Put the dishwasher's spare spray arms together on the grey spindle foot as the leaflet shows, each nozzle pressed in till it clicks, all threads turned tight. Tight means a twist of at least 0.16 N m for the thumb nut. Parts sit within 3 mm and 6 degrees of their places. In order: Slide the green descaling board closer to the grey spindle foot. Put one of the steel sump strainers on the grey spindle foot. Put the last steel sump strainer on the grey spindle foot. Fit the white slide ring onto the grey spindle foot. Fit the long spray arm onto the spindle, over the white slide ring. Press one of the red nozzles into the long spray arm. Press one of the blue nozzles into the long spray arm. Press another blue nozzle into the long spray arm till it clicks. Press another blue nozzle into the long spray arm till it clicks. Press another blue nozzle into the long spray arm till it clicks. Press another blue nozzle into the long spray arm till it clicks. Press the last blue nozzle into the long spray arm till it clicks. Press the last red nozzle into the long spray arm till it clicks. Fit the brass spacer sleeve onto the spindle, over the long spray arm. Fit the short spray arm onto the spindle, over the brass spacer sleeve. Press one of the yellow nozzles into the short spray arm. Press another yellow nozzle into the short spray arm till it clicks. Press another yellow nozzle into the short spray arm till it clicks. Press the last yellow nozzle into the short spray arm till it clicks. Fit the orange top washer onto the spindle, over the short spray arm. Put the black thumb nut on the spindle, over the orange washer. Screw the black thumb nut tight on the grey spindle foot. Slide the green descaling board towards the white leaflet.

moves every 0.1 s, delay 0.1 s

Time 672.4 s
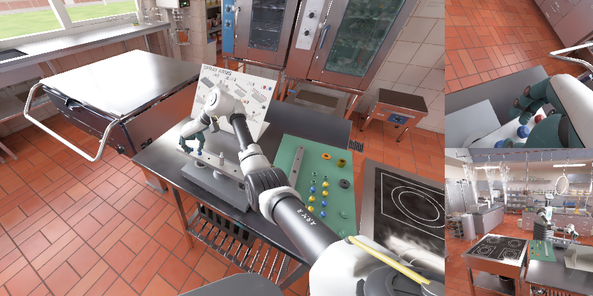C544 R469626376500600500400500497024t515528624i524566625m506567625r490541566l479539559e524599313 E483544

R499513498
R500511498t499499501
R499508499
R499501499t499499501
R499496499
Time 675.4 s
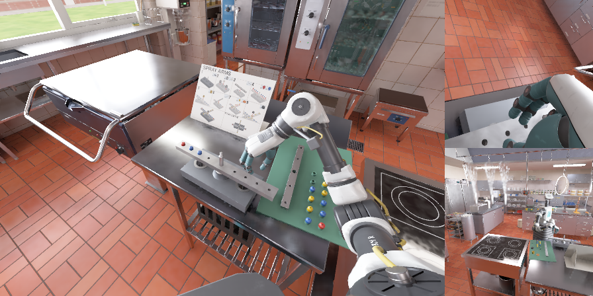C544 R526613340500600500402500479024t515527625i524566625m506567625r490540566l479539560e577607294 E483544

R540515476500480500500
R538516477499481499500
R536517478499481499500
R534517480500481500500
R533517481500481500500
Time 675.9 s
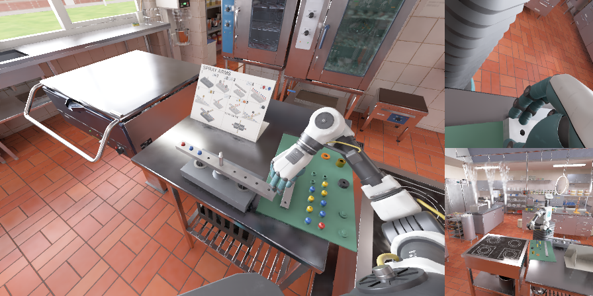C544 R546622328500600500415500447024t515527625i524566625m506567625r490540566l479539560e596599282 E483544

R532518482499481499500
R530519483499481499500
R529522483500481500500
R527523485500482500500
R521523488500485499500
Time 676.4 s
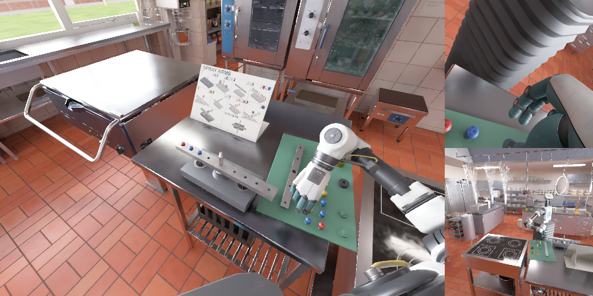C544 R563634319499600500440500420024t515527625i524566625m506567625r490540566l479539560e607588272 E483544

R514521492500490499500
R507513495500495500500
hold
hold
hold
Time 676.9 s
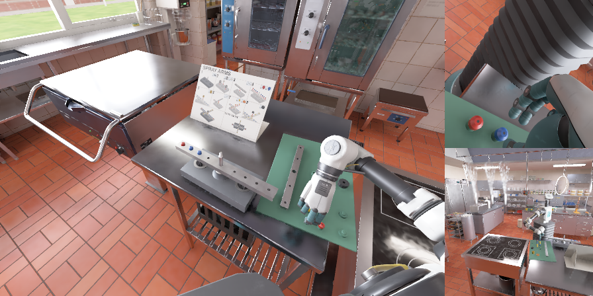C544 R568640316499600500448500415024t515527625i524566625m506567625r490540566l479539560e608588270 E483544

hold
hold
R498499501
hold
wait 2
R500507500500500499500
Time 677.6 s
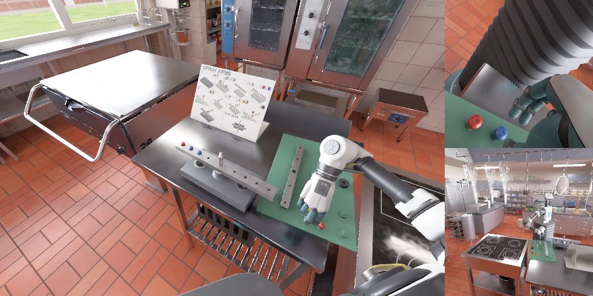C544 R567640317499600500448500415024t515527625i524566625m506567625r490540566l479539560e608589271 E483544

R500515499
R499519499
R499516500t500506500i500495500m501495500
R499509500
R499503500t500506500i500495500m500495500
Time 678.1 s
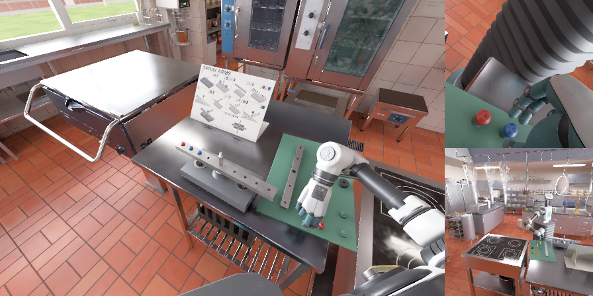C544 R568648317500600500448500415020t515529625i524564625m506564625r490540566l479539560e605595270 E483544

Rt500505500i500495500m500495500
Rt500505500i500495500m500495500
Rt500500499i499500500m500495500
Rt501509497i499496498m500497498r500500499l500500499
Rt502518493i498492497m499494496r500500497l500500498
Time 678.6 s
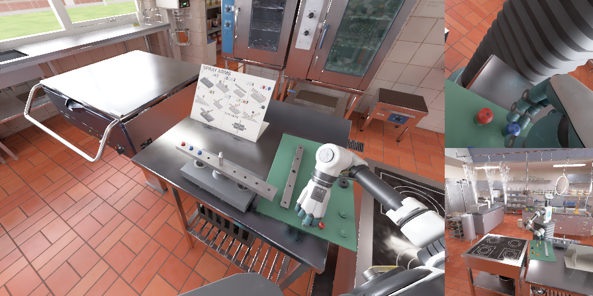C544 R568648317500600500448500415012t514533625i524560626m507559626r490540566l479539560e605595270 E483544

R499498500t502519494l501500497
R499492499r500500497
R499486499t502516495i498491497r500500497l501501497
R498482500m500493497
R498482500i498490497r500500497l500500498
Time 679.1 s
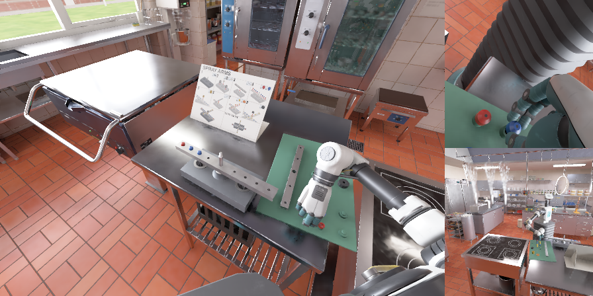C544 R568646316500600500448500415009t515535624i524560626m506560625r490540563l480539556e606593270 E483544

R499488500r500500497l500500498
Rt502517494i499489496l500500498
Rm500492497r499501497l500501498
Rl500501498
Rt502518493
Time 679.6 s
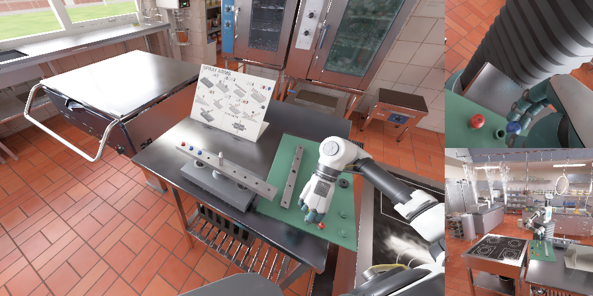C544 R568641317500600500448500415009t515535624i525559625m506559625r490541558l479540553e607590270 E483544

R494495499500503500500t502519493i497490496m499492496r500501498l500501499
R487489499500508500500
R477482500500513500500t502519493i497489496m499491496r500501499l500501499
R467478500500517500500t502520493r500502499
R459475502500520500500t502520492i498488496
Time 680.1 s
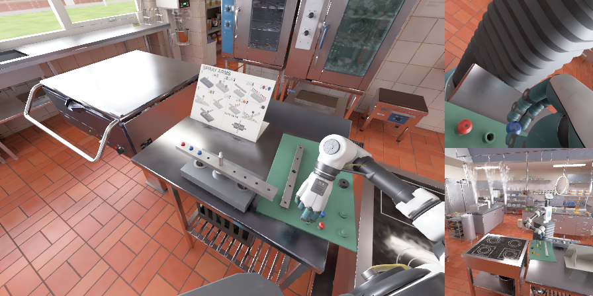C544 R561637316500600500437500422009t514535624i524560625m505559625r490542556l478542551e608588271 E483544

R454475504500521500500t503521492m500491496
R452475506500520501500
R451476508500520501500
R451476511500521500500
R451477514500521500500
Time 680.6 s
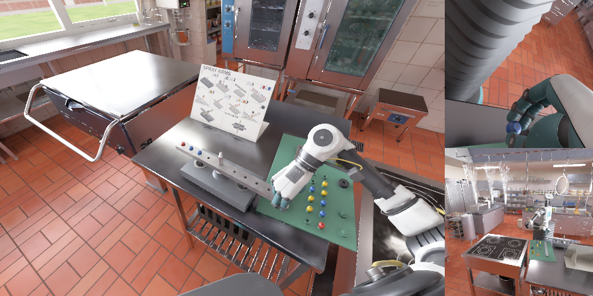C544 R538624319500600500414500450008t514536624i524560625m505559625r490543556l478542551e597601277 E483544

R450477517500520501500
R449478520500520501500
R449479523500520500500
R450480527500519500500
R452482531500518500500
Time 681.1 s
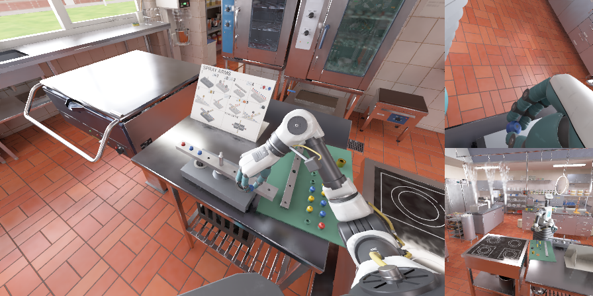C544 R516615328500600499402500480008t514536624i524560625m505559625r490543556l478542551e576613289 E483544

R454485534501517500500
R457489538501515500500
R461494543501512500500
R466500547501508500500
R471507549
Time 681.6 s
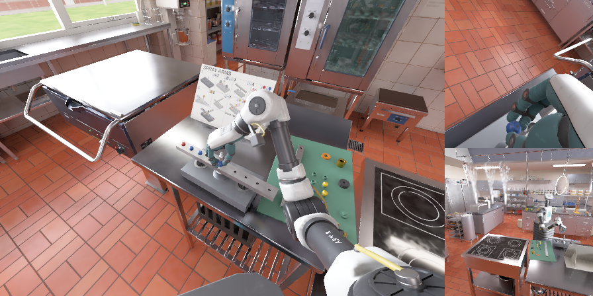C544 R493609347500600499400500508008t514536624i524560625m505559625r490543556l478542551e547613302 E483544

R478517547501498500500t502520492i497487495
R485528543501491500500
R492532531502487501500
R497528517502487501500
R500519506502490500500
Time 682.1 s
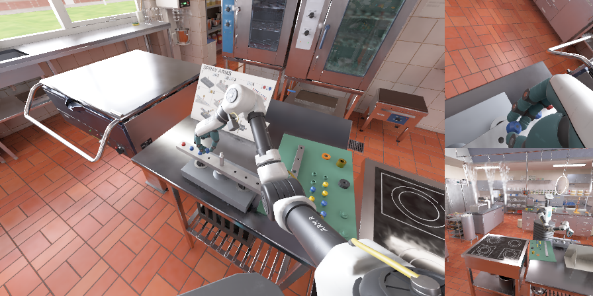C544 R483620370500600499400500498008t514536624i524560625m505559625r490543556l478542551e534604310 E483544

R501508500501495500500
hold
hold
hold
hold
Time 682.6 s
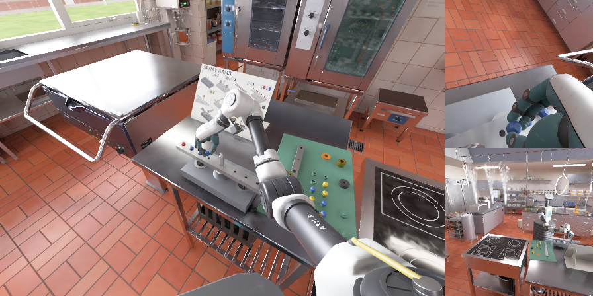C544 R483624371500600500400500492008t514536624i524560625m505559625r490543556l478542551e534604310 E483544

hold
hold
R500499498
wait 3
R502502498500500504500
R503506498499500508500
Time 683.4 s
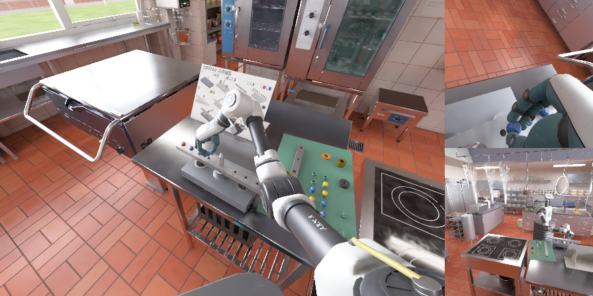C544 R483624371499600500400499492008t514536624i524560625m505559625r490543556l478542551e535605310 E483544

R503507498499500507500
R501505499
R501502497
R502500496
R501500497498500498500
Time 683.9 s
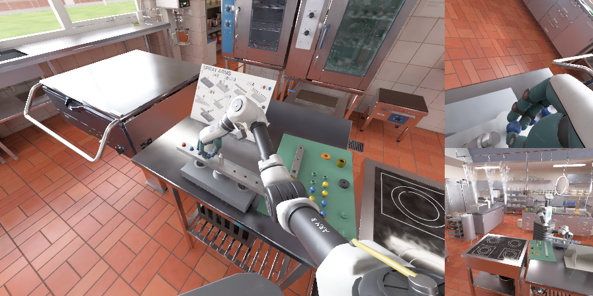C544 R484627370491600499401491492008t514536624i524560625m505559625r490543556l478542551e537607308 E483544

R499502498496500495500
R498504500495500492500
R498506500495500491500
R499505499496500494500
hold
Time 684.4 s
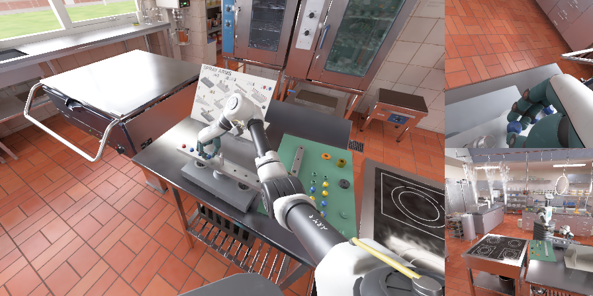C544 R484628370500600493400499492008t514536624i524560625m505559625r490543556l478542551e534604311 E483544

hold
hold
R501505498
R501507498
R501510498
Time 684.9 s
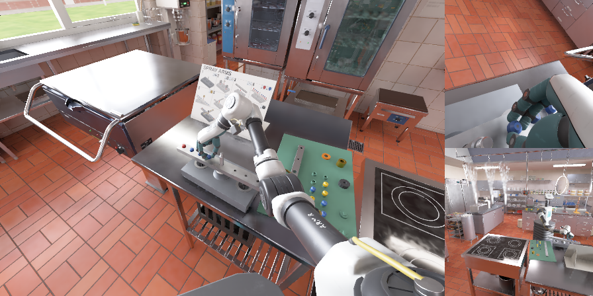C544 R484628371501600492400501492008t514536624i524560625m505559624r490543556l478542551e534603311 E483544

R501512497
R501512497499500498500t504521492i498489496
R501511497
R501506498
R501501498499500500500
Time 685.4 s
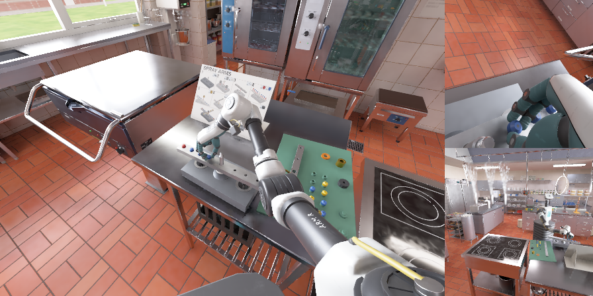C544 R484629371502600492400501492008t514536623i524560625m505559624r490543556l478542551e533603312 E483544

R502498497501500503500
R503497496504500506500t502516494i499491497m500493497
R502496496t501505498i499497499m500497499
Rt500499500i500501500m500501500
R500498498500500500500t500497500i499503500m500503500
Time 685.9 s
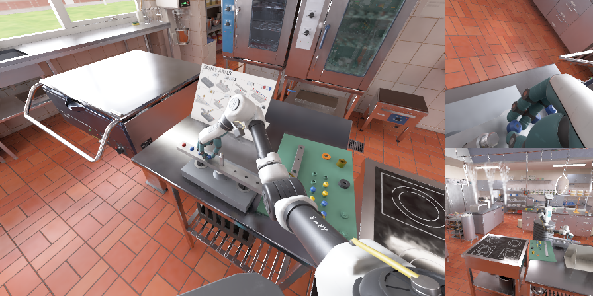C544 R484628370496600495400496492010t514535624i524561626m505560625r490543556l478542551e536605309 E483544

R499498498t500495500i500505500m500505500
R499491498503500498500t501493500i500505499m500506500r500498504l500498504
R499484498505500496500i500503500m501505501l500499503
R499485498504500497500t501497501m501502501r500498507l501498506
Rl501499503
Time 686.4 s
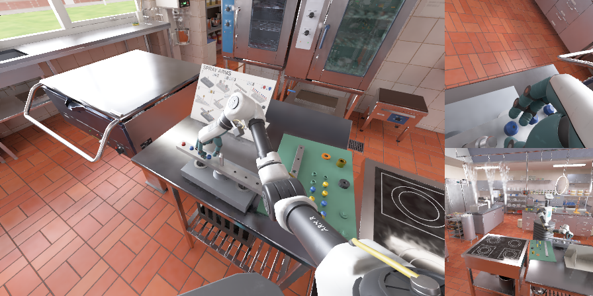C544 R484625370499600499400499492023t515528624i524567625m505566625r490542559l478540553e535605309 E483544

Rl500500502
Rr500500502l500500502
Rr500500502
R499500498503500501500r500500502
R499503497506500502500l500500502
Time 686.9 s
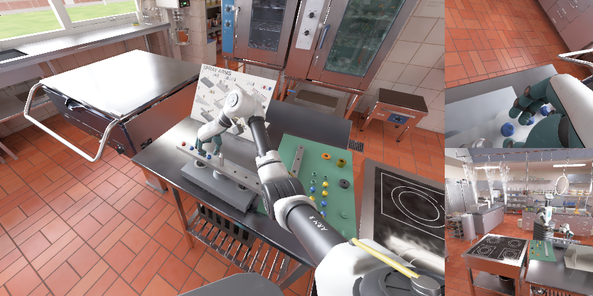C544 R484624370500600500400500492024t515528625i524567626m506566626r490541564l478539558e535605310 E483544

R499506496508500502500r500499501
R499507495509500502500
R499505496507500502500t500506500i500494500m500494500
R499503498
Ri500494500m500494500
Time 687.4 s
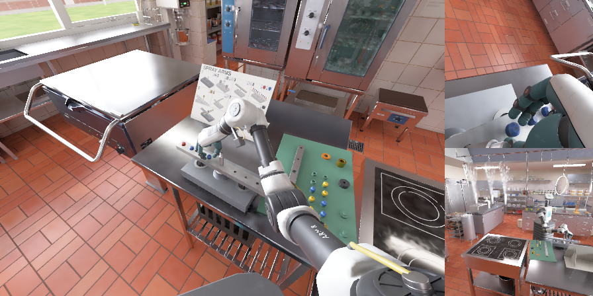C544 R484627369496599513400497492016t515532625i524563626m506562626r490540566l478539560e538611305 E483544

Rt500505500i500494500m500494500
Rt500500499i500494500m500499500
Rt500502499i500498499m500498499
Rt501511497i499496498m500495497r500500499l501500499
Rt502520494i498493497m499491496r500500497l501500497
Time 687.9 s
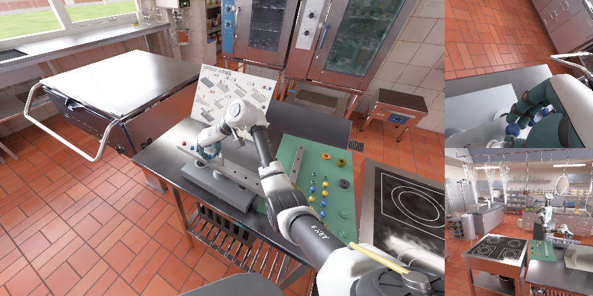C544 R484627369496599513400497492011t515532624i524559625m506560626r490540566l478539559e538611304 E483544

R499498499499500499500t502518494
R499498500495500498500r500500497
R498498501492500498500i499492497r500500497l501500498
R498498502491500498500t501515495l501500498
R498498502492500496500r500500497l500500498
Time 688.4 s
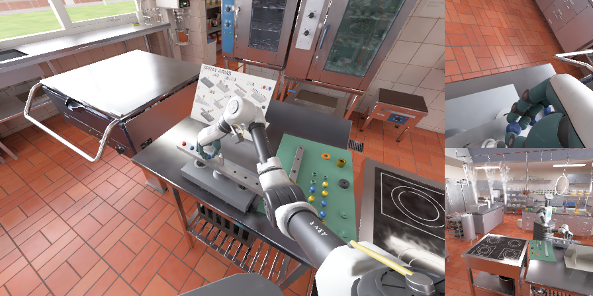C544 R484627370498600503400499492009t515535624i524559625m505559625r490540561l479540555e536608308 E483544

R497498501493500494500i498492497r500500497l500500498
R497500500496500494500
R498503499498500496500r500501498l500501498
R499504498
R500503498t501516494i498491497l500501498
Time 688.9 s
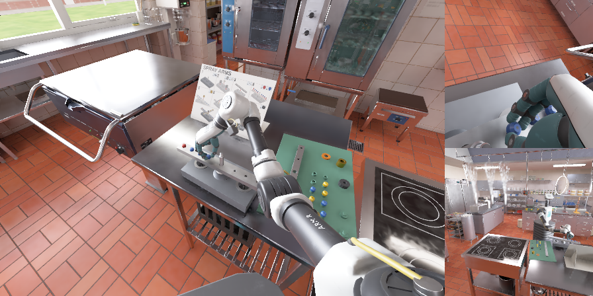C544 R483628370506600496400505492009t515535624i524558625m505559625r491540558l479540553e532604310 E483544

Rt502519494m500490496r499501499
Rt502521492i498489496m500489495l500501499
Rt502522492r499501499
Rr500501499
R500505499r500502499
R500508498
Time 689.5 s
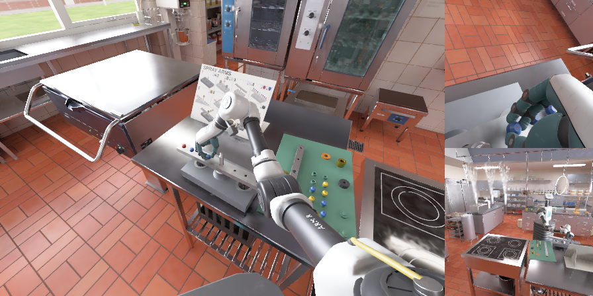C544 R483628370506600496400505492008t515535624i524558625m505559625r490541557l478542551e532604311 E483544

R500511498
R501513498
hold
hold
R500505499
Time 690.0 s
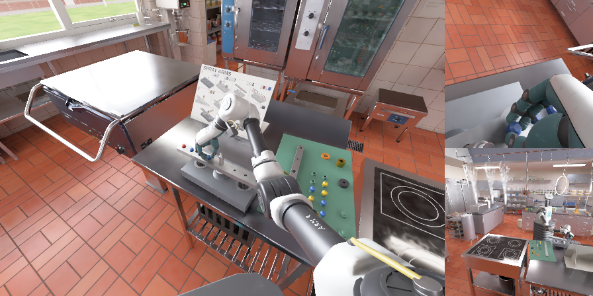C544 R483629371506600497401505491008t515535624i524558625m505559625r490543556l478542551e532604311 E483544

R500500499500500500500
R501497498502500503500
R502495497504500506500t502517494i498492497m500492496
R501495497503500505500t501506498i499497499m500497499
R500496498502500503500t500499500i500501500m500501500
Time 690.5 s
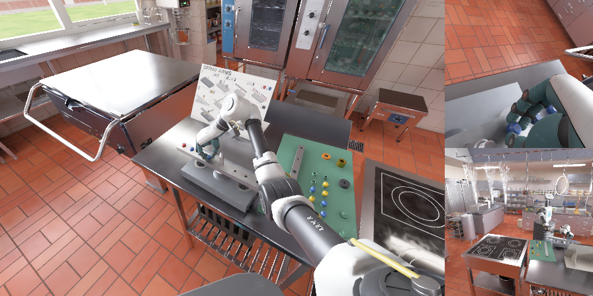C544 R484628370501600500400501492009t515535624i524558625m505559625r490543556l478542551e535606309 E483544

Rt500497500i500503500m500503500
R499496499t500495500i500505500m500505500
R499489499t500494500i500507500m500507500r500498503l500499501
R500484498m501505500r500498506l500498505
R500487498t500498500i500503500m501502500r500499505l500499504
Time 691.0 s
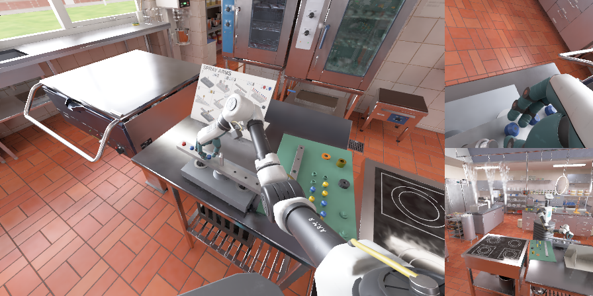C544 R484626370499600501400499492019t515529624i524564625m505564625r490542557l478541551e535606309 E483544

Ri499500500r500500503l500499503
Rr500500502l500500502
R499498499r500500502
Rr500500502l501500502
Rr500500502
R497499498r500500502l501500502
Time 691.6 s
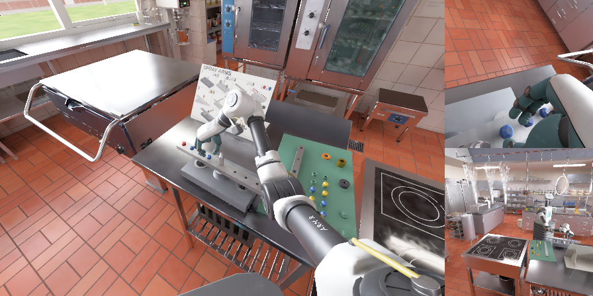C544 R484623370499600501400499492024t515527624i523566625m506566625r490541563l478540557e535605310 E483544

R489498498
R481498498r500499501
R484500498r500499501l500499501
R492504498
R498505499
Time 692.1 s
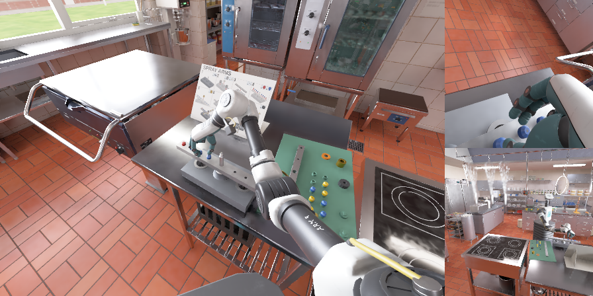C544 R479623370499600500400500492024t515527624i523566625m506566625r490540566l479539559e531605310 E483544

R499505499
R499509498
R498513497
R498512497
R499511498t500498501
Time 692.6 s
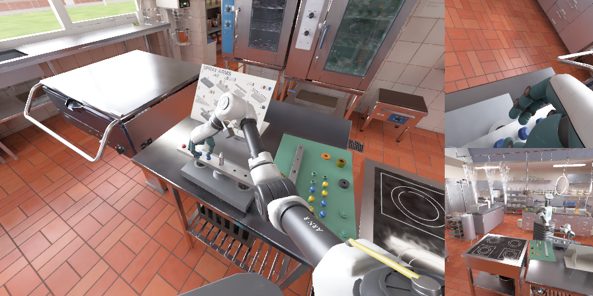C544 R478626370499600501400499491023t515528624i523566625m506566625r490540566l478539560e530605310 E483544

R499505499
R499499500
R500496499t502498501
R502493498t502499501
R505488497
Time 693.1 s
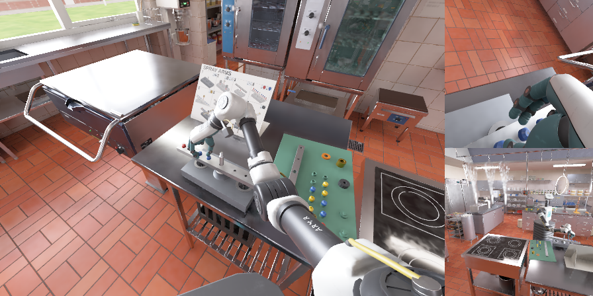C544 R478625370500600500400500491024t515527625i523566625m506566625r490540566l478539560e531605309 E483544

R508484498500500500500
R511485499t500501500
R512490500
R509494500
hold
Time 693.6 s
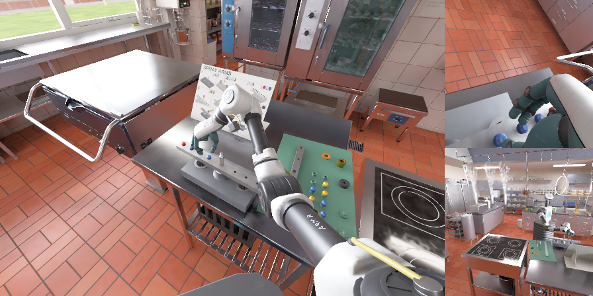C544 R483620370500600500400500492024t516527625i523566625m506566625r490540566l478539560e534604311 E483544

hold
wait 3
R499498498
hold
hold
hold
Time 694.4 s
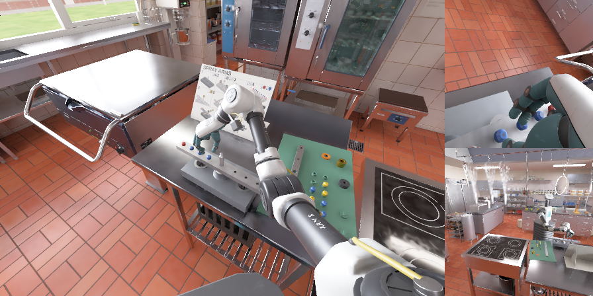C544 R483619370500600500400500491024t515527625i523566625m506566625r490540566l478539560e534604311 E483544

R513497503i500501500
R529497507
R545499507
R553503505
R556505501
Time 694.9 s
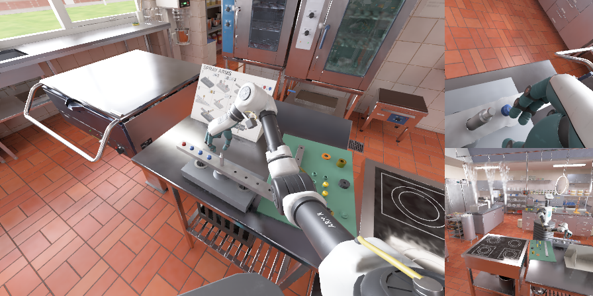C544 R497619372500600500400500492024t515527625i523567625m506566625r490540566l478539560e541603311 E483544

R556506497
R555507493
R555508490
R554508488
R555508486
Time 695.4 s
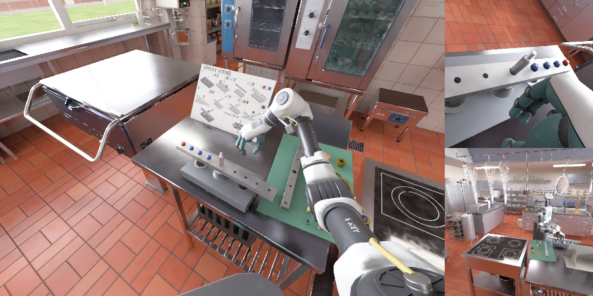C544 R525624370500600501400500492024t515527625i523567625m506566625r490540566l478539560e562603307 E483544

R554508484
R553508482
R552509480
R551510478
R551511476
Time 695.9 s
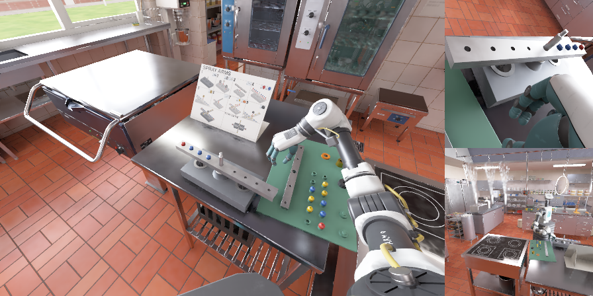C544 R555630361500600501400500492024t515527625i523567625m506566625r490540566l478539560e587599293 E483544

R550511474
R548513473
R545514474
R535516478
R524515484
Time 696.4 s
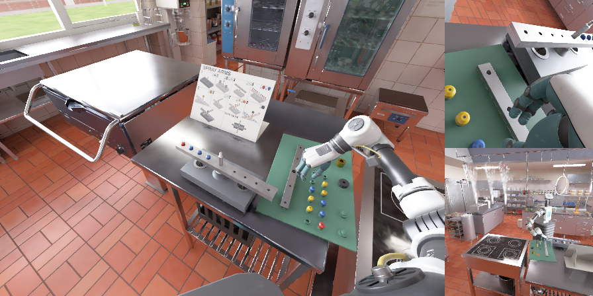C544 R577636350500600501400500492024t515527625i523567625m506566625r490540566l478539560e602591280 E483544

R511510491
hold
hold
hold
R499499499
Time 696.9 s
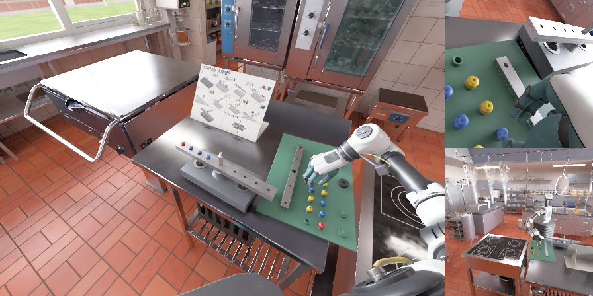C544 R582640347500600501400500492024t515527625i523567625m506566625r490540566l478539560e606588276 E483544

hold
R499500499
hold
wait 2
R499505499500498500500
R499513499500496500500
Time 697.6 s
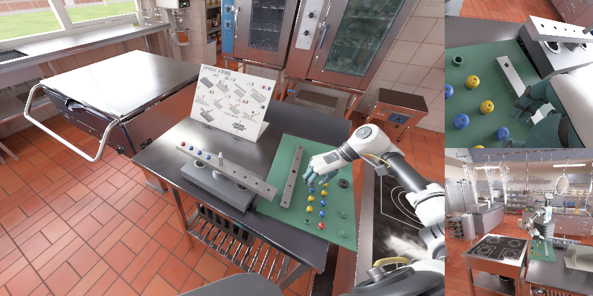C544 R582641347500600500400500491024t515527625i523567625m506566625r490540566l478539560e606589276 E483544

R499517500500496500500
R499515500t500507499i500495500m500495500
R499509499
R499504499t500507500i500495500m500495500
Rt500504500i500495500m500495500
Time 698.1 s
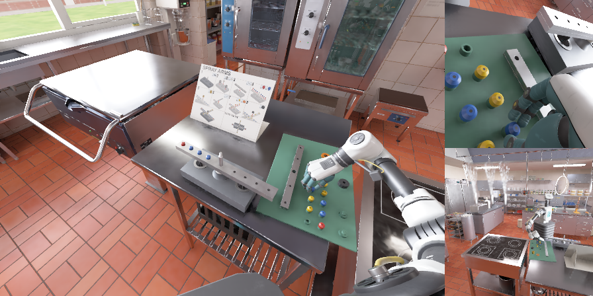C544 R582648347500600500401500487015t516532624i523563625m506562625r490540566l478539560e602594277 E483544

Rt499499500i500495500m500495500
Rt499501500i500499500m500499500
Rt500511497i499497499m500496498r500500499l500501499
Rt502521493i499494497m499494496r500500497l501500497
R499497499t503526490i498490496m499490495
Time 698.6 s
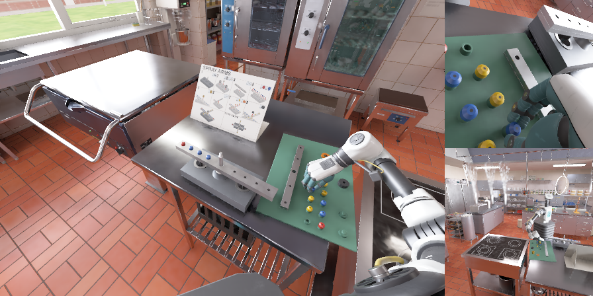C544 R582648347500600500401500487011t515534625i523560626m507560626r490540565l478539559e602594277 E483544

R499488499t503523491m499489495r500500497l501501497
R498477499i498489496r500500497l501501497
R498462499
R499453499m500489495r500500497l500500498
R499456499
